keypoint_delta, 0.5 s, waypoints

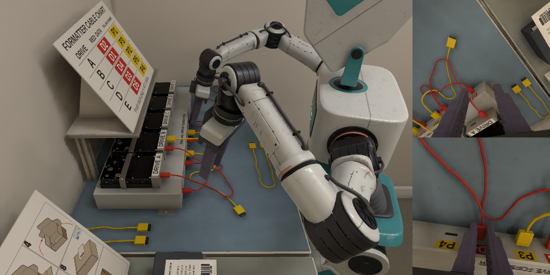R -60 684 1043, -26 96 0, 0 0 -100, 14. L 3 511 569, -22 97 14, -53 0 -85, 44. Base. Camera 722, -1 60 80, 100 1 0

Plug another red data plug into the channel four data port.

R503500500502500530501500470 L501500500
